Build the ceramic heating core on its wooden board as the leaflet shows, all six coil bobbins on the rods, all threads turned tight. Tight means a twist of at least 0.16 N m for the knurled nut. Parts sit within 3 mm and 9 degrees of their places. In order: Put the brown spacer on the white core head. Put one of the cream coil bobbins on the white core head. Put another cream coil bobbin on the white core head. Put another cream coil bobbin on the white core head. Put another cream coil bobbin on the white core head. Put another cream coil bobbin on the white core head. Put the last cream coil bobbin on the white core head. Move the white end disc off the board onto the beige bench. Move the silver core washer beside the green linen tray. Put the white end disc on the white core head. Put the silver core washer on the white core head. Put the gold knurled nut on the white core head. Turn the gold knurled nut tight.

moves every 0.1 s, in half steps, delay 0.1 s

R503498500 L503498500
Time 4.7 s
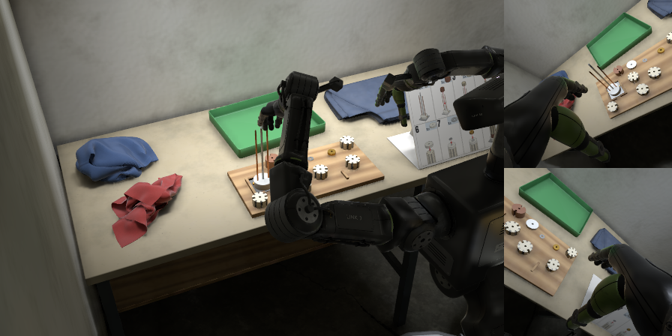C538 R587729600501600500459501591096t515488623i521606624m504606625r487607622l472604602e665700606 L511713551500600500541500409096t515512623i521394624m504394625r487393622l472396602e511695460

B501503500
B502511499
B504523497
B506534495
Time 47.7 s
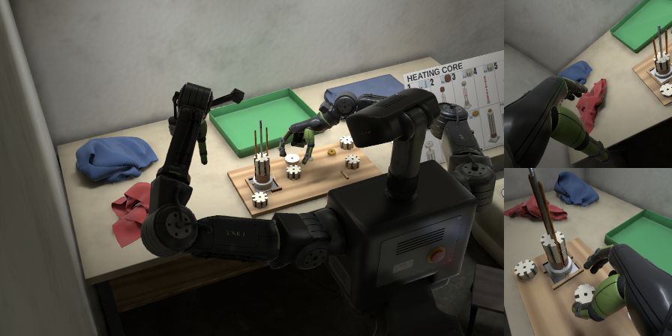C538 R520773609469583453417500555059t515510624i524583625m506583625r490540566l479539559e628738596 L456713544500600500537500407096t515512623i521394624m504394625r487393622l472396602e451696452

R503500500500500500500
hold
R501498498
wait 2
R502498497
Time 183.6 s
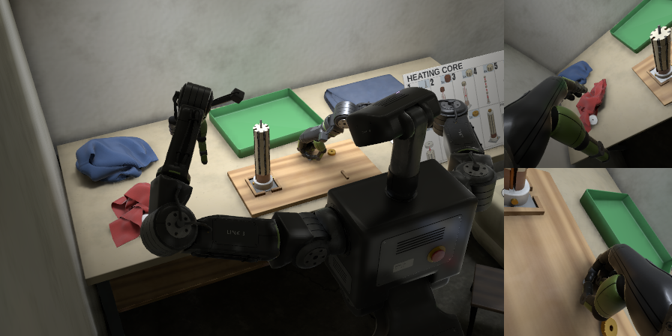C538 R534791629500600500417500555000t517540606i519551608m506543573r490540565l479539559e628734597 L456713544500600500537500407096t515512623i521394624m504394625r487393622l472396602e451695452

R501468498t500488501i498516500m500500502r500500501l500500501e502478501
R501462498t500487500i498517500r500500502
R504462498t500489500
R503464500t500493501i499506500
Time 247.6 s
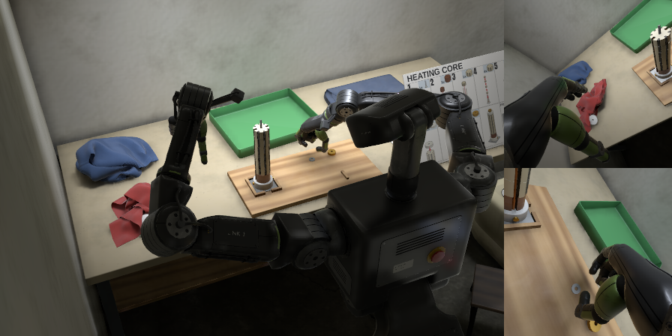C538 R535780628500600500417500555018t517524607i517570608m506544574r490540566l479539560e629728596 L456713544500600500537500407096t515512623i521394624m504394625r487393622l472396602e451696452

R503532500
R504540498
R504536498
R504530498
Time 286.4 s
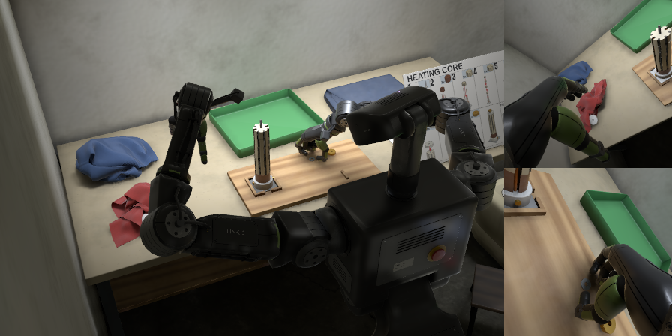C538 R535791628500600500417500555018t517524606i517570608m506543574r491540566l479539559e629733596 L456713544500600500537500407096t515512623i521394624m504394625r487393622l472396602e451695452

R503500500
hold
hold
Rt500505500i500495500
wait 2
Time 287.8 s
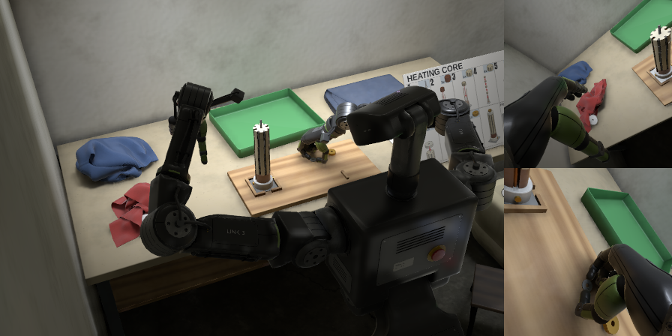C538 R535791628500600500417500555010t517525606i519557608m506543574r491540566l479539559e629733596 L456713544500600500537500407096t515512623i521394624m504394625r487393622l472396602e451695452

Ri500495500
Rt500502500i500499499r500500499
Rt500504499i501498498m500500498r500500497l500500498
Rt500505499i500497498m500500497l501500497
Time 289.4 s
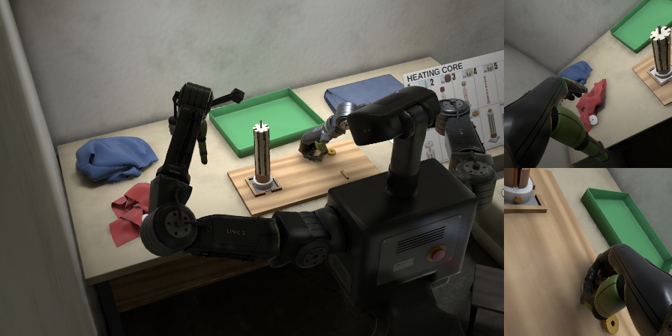C538 R535791628500600500417500555000t517540607i519552608m506544574r490540566l479539560e629733596 L456713544500600500537500407096t515512623i521394624m504394625r487393622l472396602e451695452

R501466498t500488501i498515500
R502460497t500487501i498516500
R502462497t500490501
R503466500e497478500
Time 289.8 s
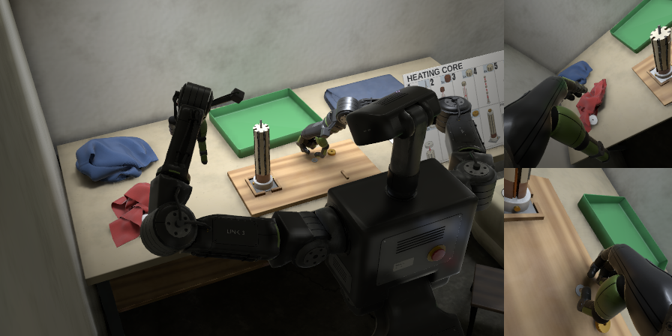C538 R535786628500600500417500555011t517529607i518565608m506544574r490540566l479539560e630731596 L456713544500600500537500407096t515512623i521394624m504394625r487393622l472396602e451695452

R502474501t500498499
R503488500
hold
hold
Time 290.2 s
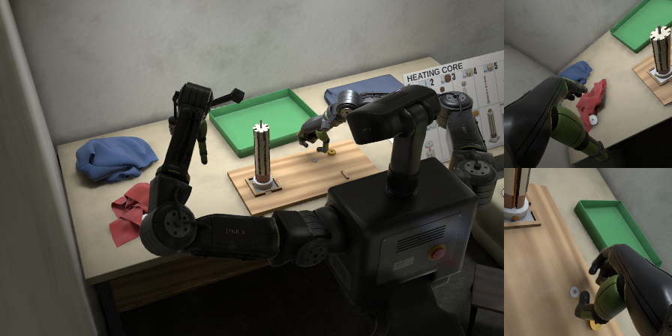C538 R535781628500600500417500555018t517524607i517570608m506544574r490540566l479539560e630728596 L456713544500600500537500407096t515512623i521394624m504394625r487393622l472396602e451695452

R501496498
R504506498
R506522495
R510534493
R510538493
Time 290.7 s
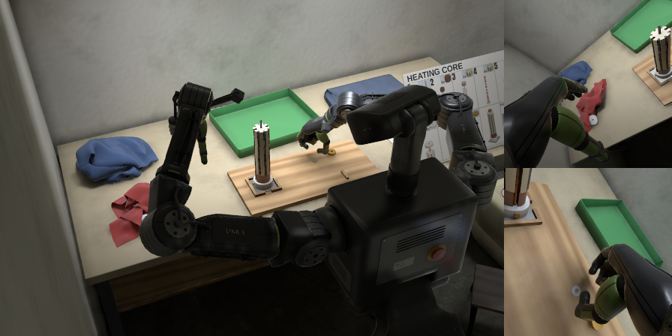C538 R536784628500600500417500555018t517524607i517570608m506544574r490540566l479539560e631730596 L456713543500600500537500407096t515512623i521394624m504394625r487393622l472396602e451695452

R508534496
R507524498
R503512500
hold
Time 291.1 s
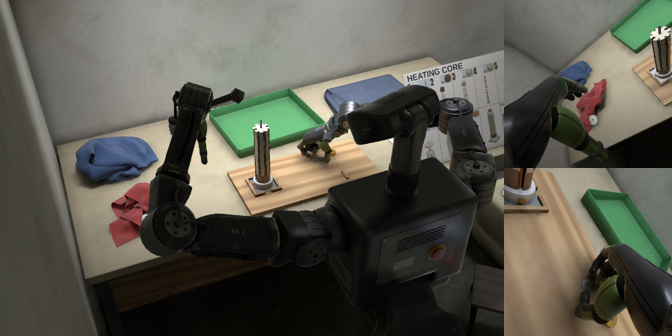C538 R537791627500600500417500555018t517524607i517570608m506544574r490540566l479539560e631733596 L456713544500600500537500407096t515512623i521394624m504394625r487393622l472396602e451695452

hold
R504498498
hold
Rt500505500i500495500
hold
Ri500495500
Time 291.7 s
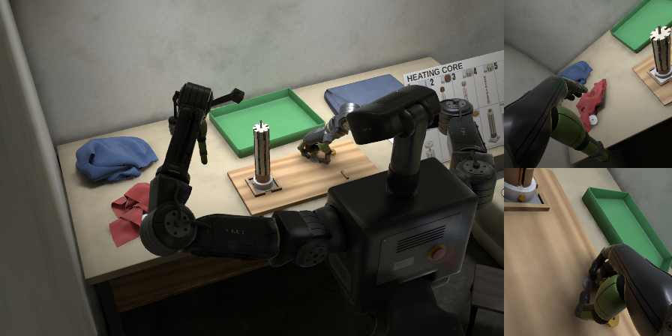C538 R537791627500600500417500555015t517526607i517567608m506544574r490540566l479539560e631733596 L456713544500600500537500407096t515512623i521394624m504394625r487393622l472396602e451695452

Ri501494500
Rt500501500i501494500
Rt500497500i501494500
Ri501494500
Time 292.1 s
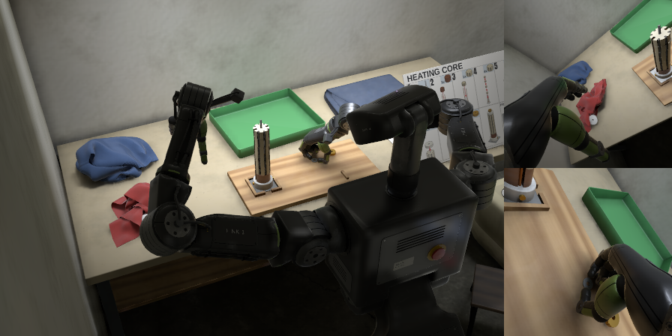C538 R537791627500600500417500555008t517529607i518561608m506544574r490540566l479539560e631733596 L456713544500600500537500407096t515512623i521394624m504394625r487393622l472396602e451695452

Ri501494500
Ri500494500
Ri500495499
Rt500504499i500498498m500500499r500500499l500500499
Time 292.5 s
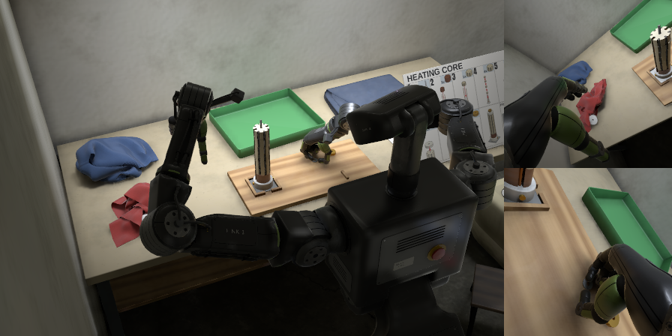C538 R537791627500600500417500555008t517526607i519555609m506544574r490540566l479539560e631733596 L456713544500600500537500407096t515512623i521394624m504394625r487393622l472396602e451695452

Rt500505500i500498499m500500501r501500500l501500500
Rt500505500m500500501
Rt500505500m500500501r500500501
Rt500505500i500499500
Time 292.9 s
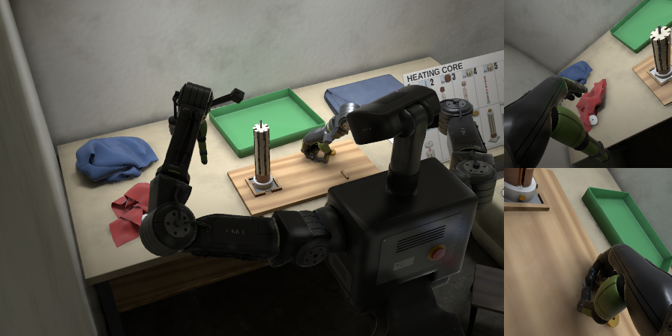C538 R537791627500600500417500555002t517531606i519552608m506543574r490540566l479539560e631733596 L456713544500600500537500407096t515512623i521394624m504394625r487393622l472396602e451695452

Rt500505500
Rt500505500
Rt500505500
Rt500505500
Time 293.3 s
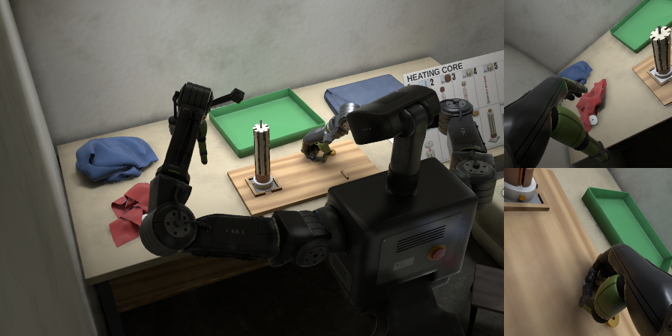C538 R537791627500600500417500555000t517537607i519551608m506543575r490540566l479539560e631733596 L456713544500600500537500407096t515512623i521394624m504394625r487393622l472396602e451695452

Rt500505500
Rt500501499
Rt501502498i501497498m500500498r500501498l500500498
Ri501496498m500500497r500500497
R501490498t500501499i500499499r500500498
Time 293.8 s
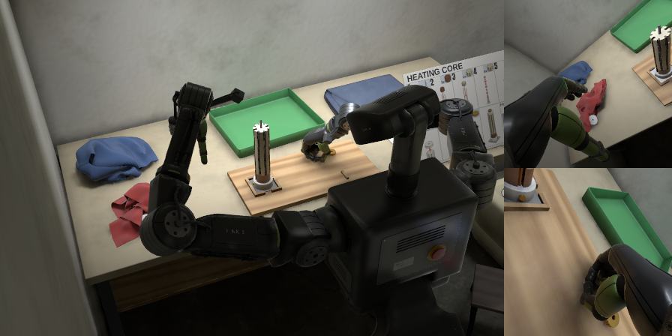C538 R537791627500600500417500555000t517540606i519552608m506543574r490540565l479539559e631733596 L456713544500600500537500407096t515512623i521394624m504394625r487393622l472396602e451695452

R501478498t500494501i499507501m500500499
R501468498t500488501i498516500m500500502r500500502l500500501
R503462500t500487500i498517500l500500502
R503462500t499490501i498513500
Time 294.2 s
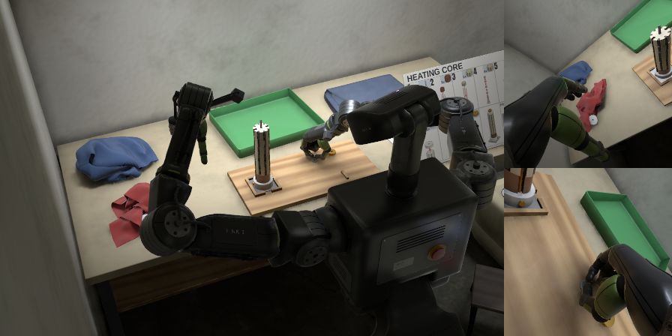C538 R537788627500600500417500555000t517535607i519557608m506543572r490540564l479539558e631732596 L456713544500600500537500407096t515512623i521394624m504394625r487393622l472396602e451695452

R503466500t500493501i499506500e500478500 Le502500501
R503474500t500497500
hold
hold
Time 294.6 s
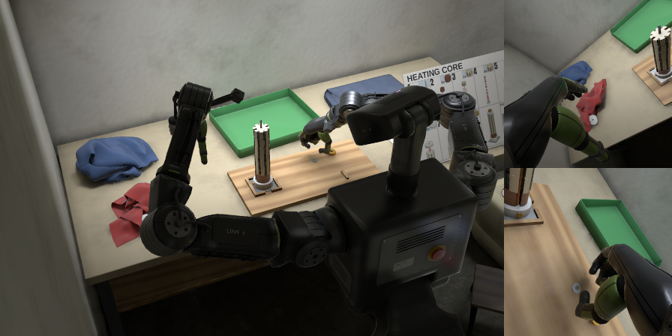C538 R537781627500600500417500555018t517524608i517570608m506543574r490540566l479539560e632728596 L456713544500600500537500407096t515512623i521394624m504394625r487393622l472396602e451695452

R503498500
hold
R503506500
R503524500
R504536498
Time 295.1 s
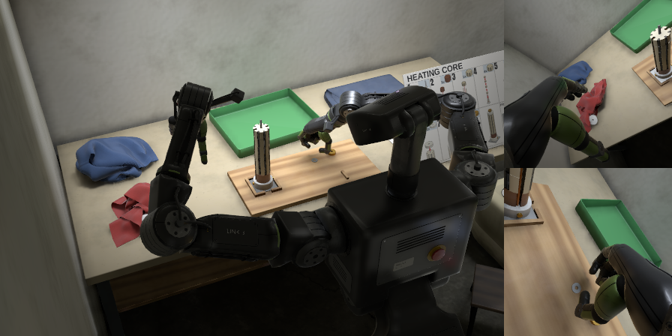C538 R537783627500600500417500555018t517524607i517570608m506543574r490540566l479539560e632729596 L456713543500600500537500407096t515512623i521394624m504394625r487393622l472396602e451695452

R504540498
R503534500
R501522498
R501512498
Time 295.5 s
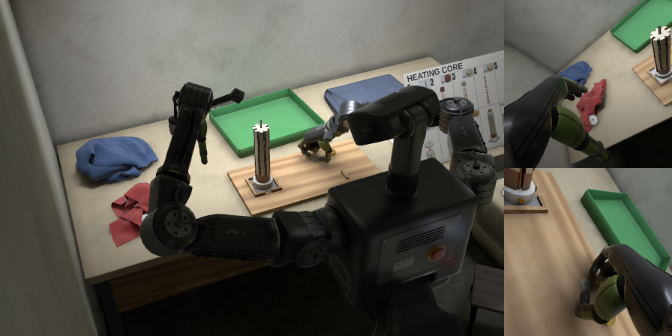C538 R537790627500600500417500555018t517524607i517570608m506543574r490540566l479539560e631733596 L456713544500600500537500407096t515512623i521394624m504394625r487393622l472396602e451695452

hold
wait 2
Rt500505499i500495500
hold
Rt500505500
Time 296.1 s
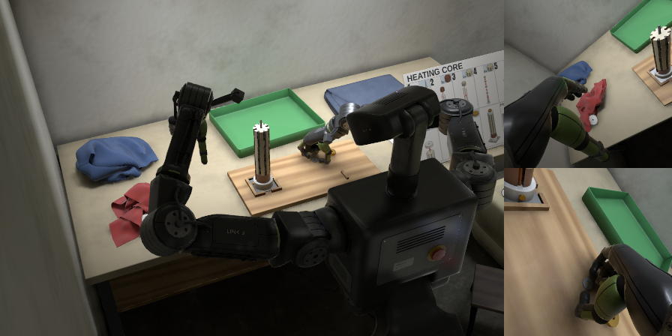C538 R537791627500600500417500555015t517526606i517568608m506543574r490540566l479539560e631733596 L456713544500600500537500407096t515512623i521394624m504394625r487393622l472396602e451695452

Ri500495500
Ri500495500
Rt500496500i501495500
Ri501495500
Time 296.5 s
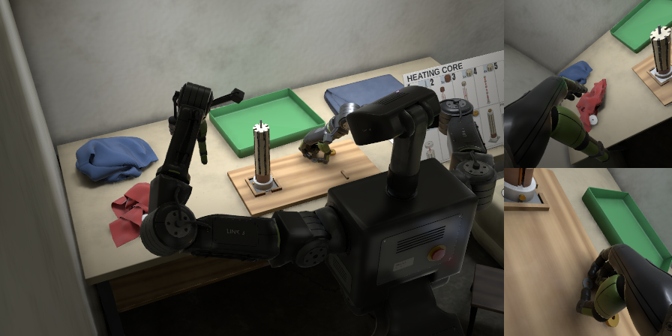C538 R537791627500600500417500555009t517530607i518563608m506543574r490540566l479539560e631733596 L456713544500600500537500407096t515512623i521394624m504394625r487393622l472396602e451695452

Ri501495500
Ri500495500
Ri500495500
Ri500495500
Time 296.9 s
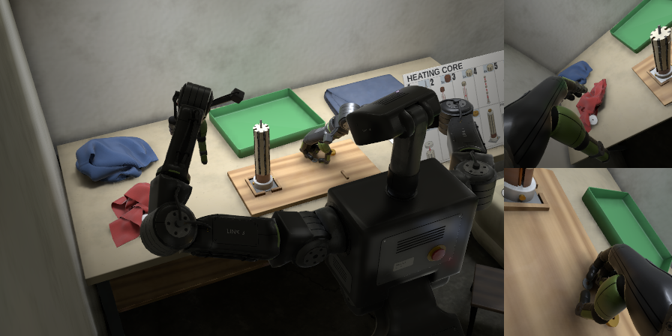C538 R537791627500600500417500555010t517526607i519557608m506543574r490540566l479539560e631733596 L456713544500600500537500407096t515512623i521394624m504394625r487393622l472396602e451695452

Ri501495500
Rt500503499i500498498r500500499l500500499
Rt500505500i500498500r500501500l501500500
Ri500499500
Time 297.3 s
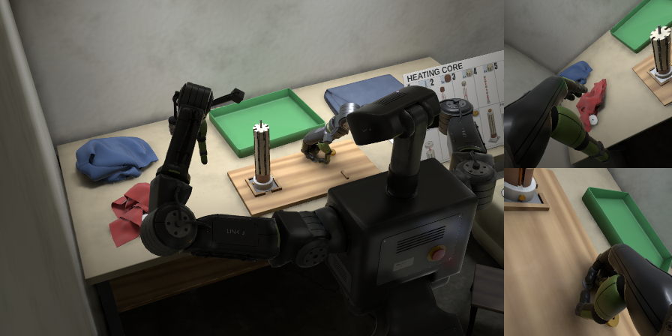C538 R537791627500600500417500555007t517526606i519552608m506543574r490540566l479539560e631733596 L456713544500600500537500407096t515512623i521394624m504394625r487393622l472396602e451695452

Rt500505500r500500501
Rt500505500
Rt500505500
Rt500505500
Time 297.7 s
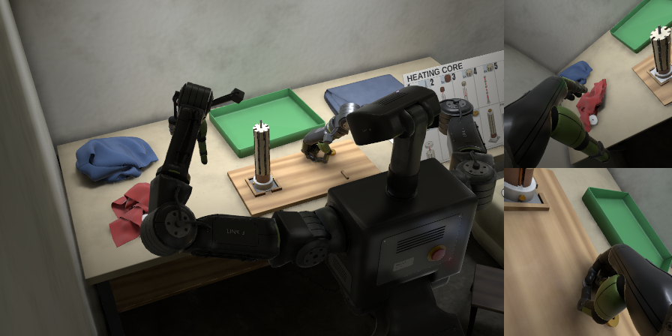C538 R537791627500600500417500555000t517532606i519551608m507543574r490540566l479539560e631733596 L456713544500600500537500407096t515512623i521394624m504394625r487393622l472396602e451695452

Rt500505500
Rt500505500
Rt500505500
Rt500505500
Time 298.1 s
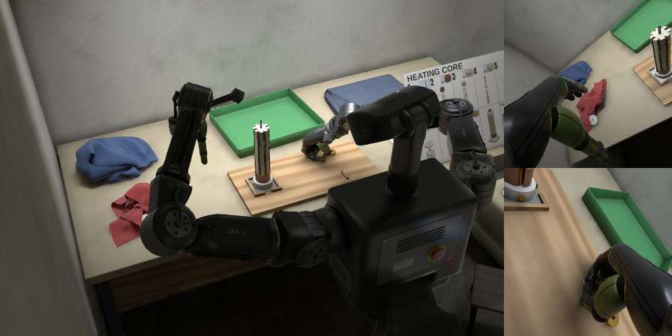C538 R537791627500600500417500555000t517539607i519552608m507543574r490540566l479539560e631733596 L456713544500600500537500407096t515512623i521394624m504394625r487393622l472396602e451695452

Rt500501499i500498499r500500499
Rt501502498i501496498m500500498r500500497l500500498
R503492500t501500498i501498498r500500498
R503480500t500494500i499507500m500500499r500500499l500500499
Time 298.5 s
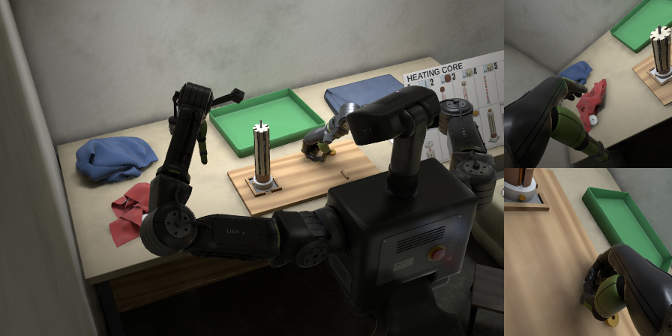C538 R537791627500600500417500555000t517540606i520551608m507543572r490540564l479539558e631733596 L456713544500600500537500407096t515512623i521394624m504394625r487393622l472396602e451695452

R501468498t500487501i498516500m500500502r500500501l500500501
R501462498t499485500i498517500r500500502
R504462498t499490500i498513500
R503464500t500495500i499506500e500476500 Le501500498
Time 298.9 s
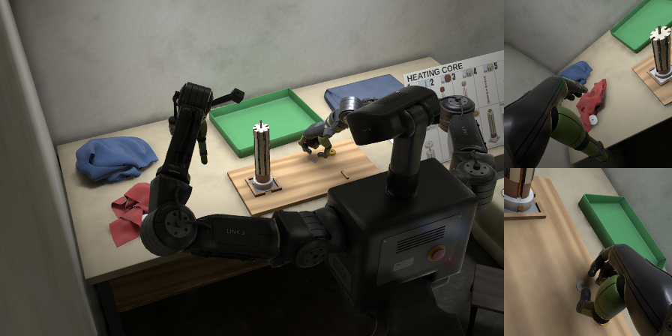C538 R537784627500600500417500555015t517526606i517568608m507543574r490540566l479539559e632730596 L456713543500600500537500407096t515512623i521394624m504394625r487393622l472396602e451695452

R503472500t500498500
hold
hold
hold
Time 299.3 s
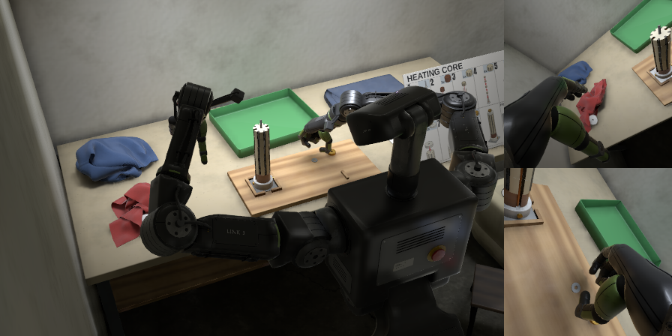C538 R537780627500600500417500555018t517524606i517570608m507543574r490540566l479539559e632727596 L456713543500600500537500407096t515512623i521394624m504394625r487393622l472396602e451695452

R501516498
R501532498
R501540498
R503538500
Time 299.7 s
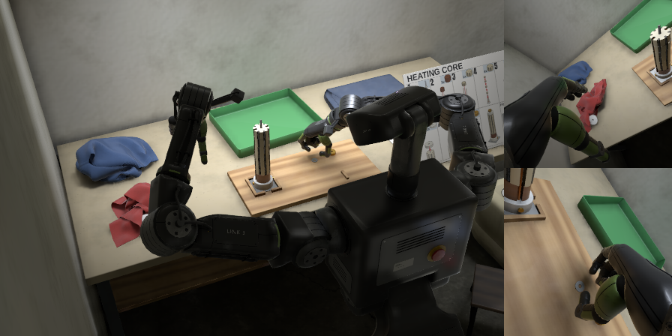C538 R537786627500600500417500555018t517524606i517570608m507543574r490540566l479539559e632730596 L456713544500600500537500407096t515512623i521394624m504394625r487393622l472396602e451695452

R503530500
R503518500
hold
hold
